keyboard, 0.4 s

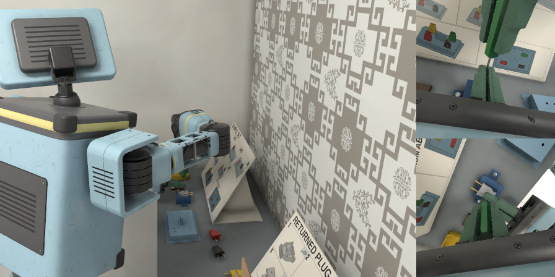R -94 679 1440, 1 100 -1, -64 0 -77, 18. L -99 737 1439, 97 20 12, 12 0 -99, 3. Base. Camera 812, 0 35 94, 100 -1 0

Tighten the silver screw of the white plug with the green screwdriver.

R> e49 x18 L> z2
